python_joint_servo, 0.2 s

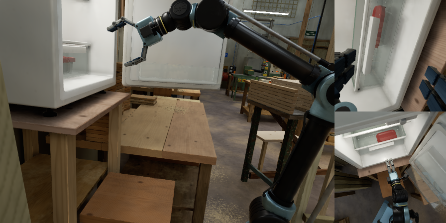R joints -33 -12 63 21 32 66, 749 368 1371, 61 62 -50, -35 -36 -87, 120. Camera -16 763 1371, 74 -63 -25, -63 -77 9
arm.servo_j([-0.573, -0.205, 1.107, 0.358, 0.553, 1.143])
arm.gripper.move(0.120)

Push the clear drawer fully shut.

finish()
